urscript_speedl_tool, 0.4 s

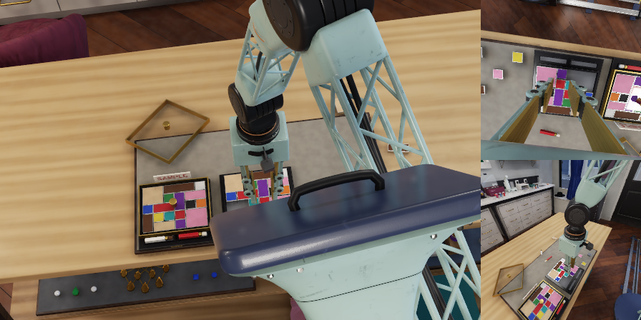R -63 1420 951, -1 100 0, -100 -1 -8, 36. Base. Camera 2301, -7 80 59, 100 8 0

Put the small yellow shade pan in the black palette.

speedl(in_tool([0.081, -0.199, 0.020, 0.00, 0.00, 0.00]), a=5)
rq_move(203)
set_base([0.000, 0.000, 0.000])
